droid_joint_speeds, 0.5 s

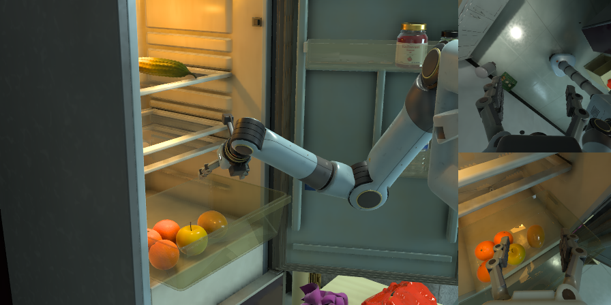R joints 17 23 106 -26 -103 -119, 472 -523 207, 20 -75 -63, -97 -26 0, 88. L joints -4 137 66 135 -103 -17, 354 586 619, 0 0 -100, 0 -100 0, 104. Torso joints 706. Camera 595 880 700, -10 -95 -30, -99 10 0

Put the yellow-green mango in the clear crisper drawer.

[0.00, 0.00, -0.01, 0.00, 0.01, 0.00, 0.16, 0.00, 0.00, 0.00, 0.00, 0.00, 0.00, 0.00, 0.000]
